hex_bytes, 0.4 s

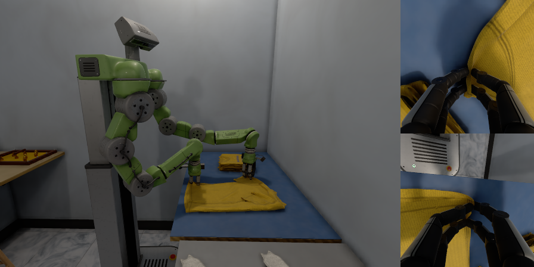R -37 534 1036, -2 93 37, -6 -37 93, 0, tips 19 5 140, 18 14 149, -18 2 146, -18 -7 146. L 289 545 1128, 0 100 0, -57 0 -82, 1, tips 18 13 148, 18 -4 148, -18 -6 149, -18 10 148. Base. Camera 563, 0 24 97, 100 1 0

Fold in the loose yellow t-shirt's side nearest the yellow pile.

800800800800800800FFF8008008008008008008008008008008008007F97F9805800800800FFF8005B5621800A8F4CB800A6750580058850D800800800
